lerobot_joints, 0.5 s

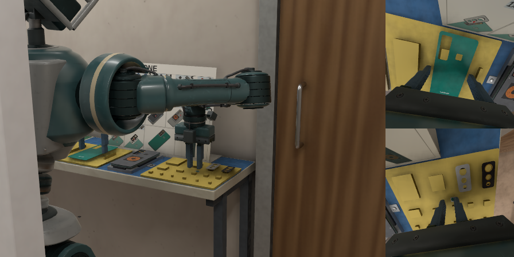R joints 89 44 -101 105 -94 78 -123, 444 -183 30, 0 1 -100, 7 -100 -1, 20. L joints 89 48 -102 106 -95 78 -121, 440 203 29, 0 0 -100, -1 -100 0, 88. Torso joints 395. Base. Camera -867 -924 527, 84 48 -25, 49 -87 -1
{"right_j1.pos": 88.6, "right_j2.pos": 44.5, "right_j3.pos": -101.4, "right_j4.pos": 105.2, "right_j5.pos": -94.3, "right_j6.pos": 77.9, "right_j7.pos": -122.8, "right_grip.pos": 19, "left_j1.pos": 88.6, "left_j2.pos": 47.7, "left_j3.pos": -101.8, "left_j4.pos": 106.4, "left_j5.pos": -94.8, "left_j6.pos": 78.0, "left_j7.pos": -121.0, "left_grip.pos": 80, "t1.pos": 394.9, "forward.pos": 0.0, "left.pos": 0.0, "turn_left.pos": 0.0}

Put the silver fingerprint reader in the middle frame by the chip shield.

{"right_j1.pos": 88.0, "right_j2.pos": 45.2, "right_j3.pos": -101.9, "right_j4.pos": 104.8, "right_j5.pos": -95.0, "right_j6.pos": 77.6, "right_j7.pos": -124.1, "right_grip.pos": 19, "left_j1.pos": 88.7, "left_j2.pos": 47.7, "left_j3.pos": -101.8, "left_j4.pos": 106.4, "left_j5.pos": -94.8, "left_j6.pos": 78.0, "left_j7.pos": -121.0, "left_grip.pos": 80, "t1.pos": 394.9, "forward.pos": -0.1, "left.pos": 0.2, "turn_left.pos": 0.0}
